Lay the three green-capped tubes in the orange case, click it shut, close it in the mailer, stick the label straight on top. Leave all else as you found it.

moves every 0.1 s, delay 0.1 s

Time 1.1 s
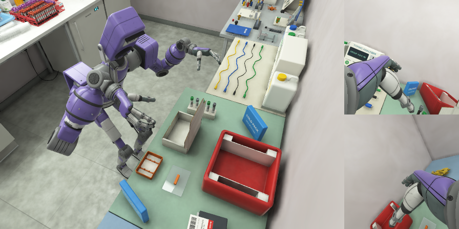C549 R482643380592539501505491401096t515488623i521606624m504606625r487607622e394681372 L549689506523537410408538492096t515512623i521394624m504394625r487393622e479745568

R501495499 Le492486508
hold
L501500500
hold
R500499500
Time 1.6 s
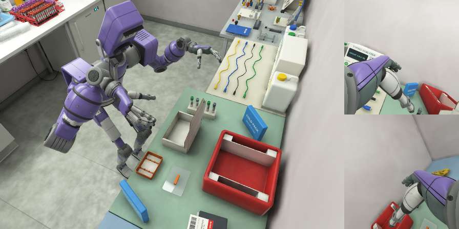C549 R483641379592539501505491400096t515488623i521606624m504606625r487607622e392677373 L550687506523537410408537492096t515512623i521394624m504394625r487393622e476738571

hold
B500499500
B500496501
B499493502
B499489504
B498486504
B498483505
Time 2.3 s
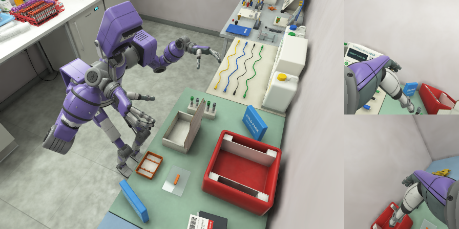C549 R482641378592539501505491401096t515488623i521606624m504606625r487607622e391677371 L548687505523537410408537492096t515512623i521394624m504394625r487393622e474738570

B498481506
B498478507
B498475508
B498472509
B497470509
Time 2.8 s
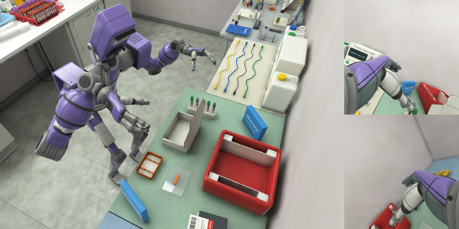C549 R477640372592539504508491401096t515488623i521606624m504606625r487607622e387677363 L541687501525537411408537490096t515512623i521394624m504394625r487393622e465738563

B497468510
B497466510
B497464511
B496463511
B496462512
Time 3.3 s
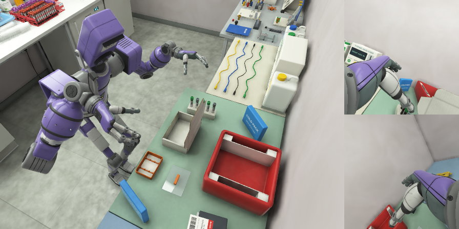C549 R470640362592539507511491401096t515488623i521606624m504606625r487607622e381677350 L529687493528537412408537486096t515512623i521394624m504394625r487393622e452738553

B496460513
B496459513
B496459512
B497459512
B497459513
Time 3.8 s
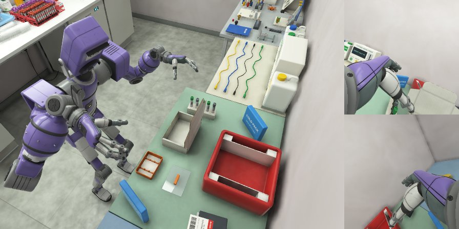C549 R462641349592539511516491402096t515488623i521606624m504606625r487607622e373677333 L515687483532537413409538482096t515512623i521394624m504394625r487393622e435738539

B496459513
B496460513
B496459512
B497461512
B497462511
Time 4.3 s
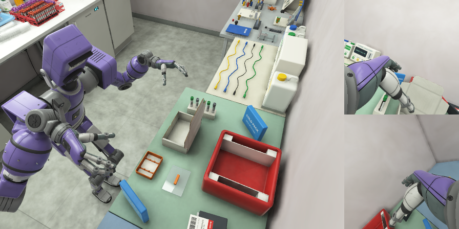C549 R454640336591539515520491402096t515488623i521606624m504606625r487607622e367677316 L501687472536537415410538478096t515512623i521394624m504394625r487393622e419738525

B497464511
B496466511
B496467511
B497469510
B498471509
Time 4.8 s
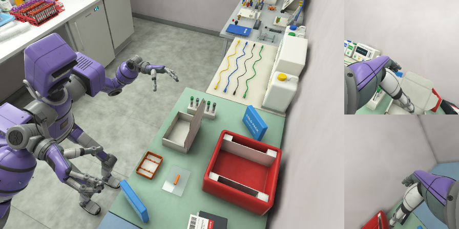C549 R449640325590539519524491403096t515488623i521606624m504606625r487607622e361677301 L490687463539537416411538475096t515512623i521394624m504394625r487393622e405738511

B498474508
B498477507
B498479506
B498482505
B498486504
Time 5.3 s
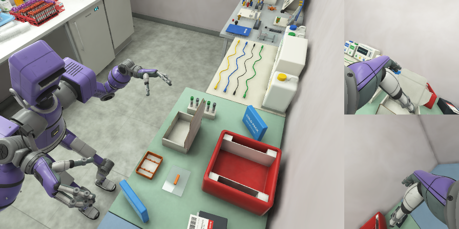C549 R444640315590539522527491404096t515488623i521606624m504606625r487607622e358677289 L481687454542537417412538472096t515512623i521394624m504394625r487393622e396738501

B499489504
B499492503
B499495502
hold
hold
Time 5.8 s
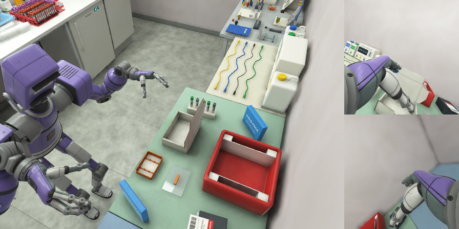C549 R443641312589539523528491404096t515488623i521606624m504606625r487607622e357677285 L478687451543537418412538471096t515512623i521394624m504394625r487393622e392738497

hold
hold
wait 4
Lr500502500
Li501500500m501500500r500520501
Li502500500r501551487
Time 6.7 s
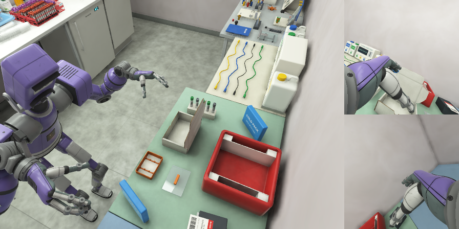C549 R443640312589539523528491404096t515488623i521606624m504606625r487607622e357677285 L478687451543537418412538471096t515512623i521394624m504394625r487394622e392738497

Li502500500m502500500r502562457
Lr502541448
hold
Lr501501484
hold
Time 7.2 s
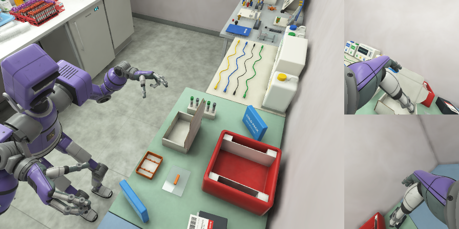C549 R443640312589539523528491404096t515488623i521606624m504606625r487607622e357677285 L478687451543537418412538471096t515512623i523394624m506394625r490460572e392738497

L501501501500499500500t500497501i500506501m500503500r500500497
L509505507499495502500t500492501i500511501m500508500
L518510513497491505500t500488501i501514501m500512500
L525515518496487507500t500489500i501512500m500512500
L528517520496485508500t500489500i500511500m500512500
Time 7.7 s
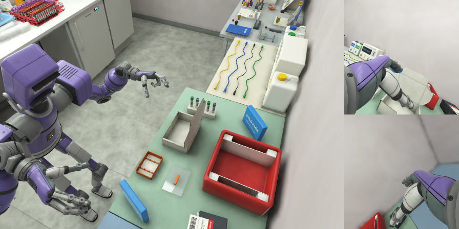C549 R442640312589539523528491404096t515488623i521606624m504606625r487607622e357677285 L482689454547537420413534465086t515504624i523406626m506402625r490460566e392739497

L529518521496484508500t500488500i500504500m500512500
L529517521496484508500t500493500i500504500m500505500
L529518522496483508500t500495500i500503500m500504500
L529518522496483508500t500491500i500506500m500504500r500500499
L530517521496484508500t500499500i500501500m500502500r500499500
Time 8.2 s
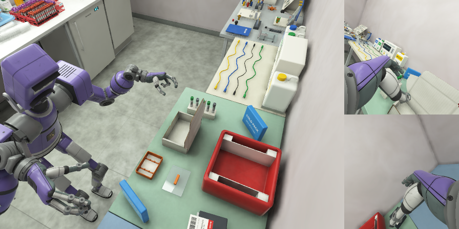C549 R442640312589539523528491404096t515488623i521606624m504606625r487607622e357677285 L497698465562540433423518439059t515490624i524417626m506416625r490460566e398740492

L530517521496484508500t500490499i500505499m500505499r500500499
L529517521496484508500t500503500i500498500m500499500r500500501
L527516519497485507500i500498500
L522512515498488506500
L515508510498492504500
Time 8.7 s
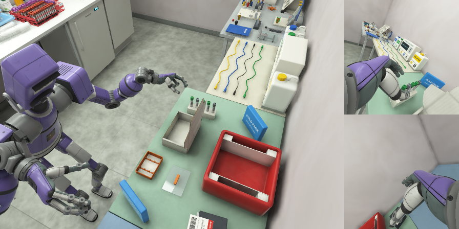C549 R443640312589539523528491404096t515488623i521606624m504606625r487607622e357677285 L513707477573545448441504419053t515486624i524419625m506418625r490460566e409740487

L507504505499496502500
hold
hold
L500500500
L502501499t500497500i500503500m500503500
L508504495t500495500i500505500m500505500
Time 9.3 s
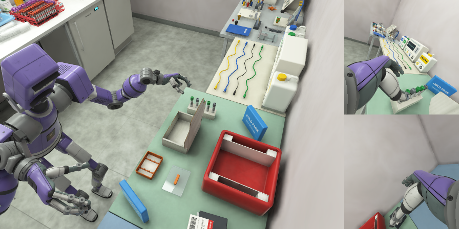C549 R442640312589539523528491404096t515488623i521606624m504606625r487607622e357677285 L517709479575547453447500415056t515488624i524418625m506418625r490460566e413739485

L515508490t500495500i500505500m500505500
L518511488t500496500i500505500m500505500
L517512488t500496500i500505500m500505500
L512515492t500496500i500505500m500505500
L507516495t500496500i500505500m500505500
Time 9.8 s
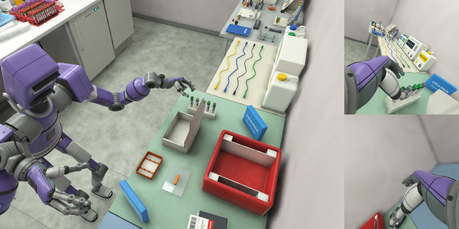C549 R443640312589539523528491404096t515488623i521606624m504606625r487607622e357677285 L524713475575547453447500415042t515482624i524425625m506425625r490460566e416739481

L503516498t500496500i500505500m500505500
L501513499t500496500i500505500m500505500
L500508500t500496500i500505500m500505500
Lt500495500i500505500m500505500
Lt500495500i500505500m500505500
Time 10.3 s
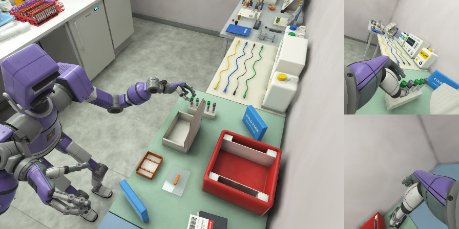C549 R443640312589539523528491404096t515488623i521606624m504606625r487607622e357677285 L526720474575547453447500415029t515476625i524433625m506433625r490460566e414741479

Lt500495500i500505500m500505500
Lt500495500i500505500m500505500
Lt500495500i500506500m500505500
Lt499495500i500506500m500505500
Lt499500500i500501500m500506500
